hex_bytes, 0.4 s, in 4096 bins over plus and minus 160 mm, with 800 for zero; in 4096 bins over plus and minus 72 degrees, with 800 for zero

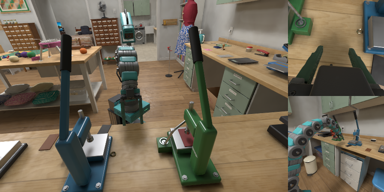R -65 372 433, 6 76 -65, -100 0 -9, 61. Camera 1237, -3 50 87, 100 5 0

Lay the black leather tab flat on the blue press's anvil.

65CB1572378D7FD8803BE
